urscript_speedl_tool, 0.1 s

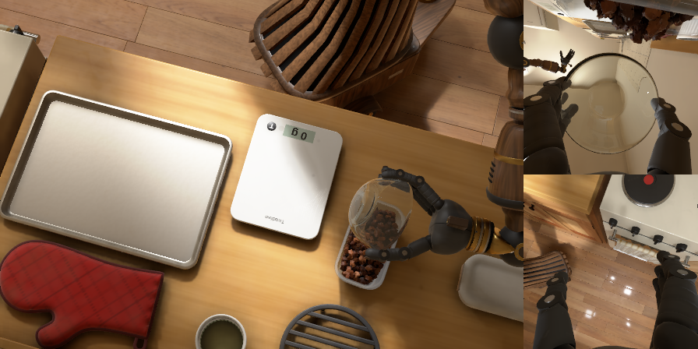R -541 1219 953, 7 90 -43, -99 0 -15, 126, tips 0 -75 145, 23 74 147, 0 74 147, -23 74 147. L 196 1269 325, -97 -3 22, -22 1 -97, 126, tips 0 72 144, 23 -66 147, 0 -74 146, -23 -60 147. Camera 1424, -1 96 30, 100 1 0

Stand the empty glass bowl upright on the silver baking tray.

speedl(in_tool([0.000, 0.000, 0.000, 0.00, 0.00, 0.00]), a=5) # right
rq_move(0) # right
set_thumb([0.000, 0.000, 0.000]) # right
set_index([0.000, 0.000, 0.000]) # right
set_middle([0.000, 0.000, 0.000]) # right
set_ring([0.000, 0.000, 0.000]) # right
speedl(in_tool([-0.063, 0.041, 0.143, 0.15, -0.26, 0.24]), a=5) # left
rq_move(26) # left
set_thumb([0.000, 0.000, 0.000]) # left
set_index([0.000, 0.000, 0.000]) # left
set_middle([0.000, 0.000, 0.000]) # left
set_ring([0.000, 0.000, 0.000]) # left
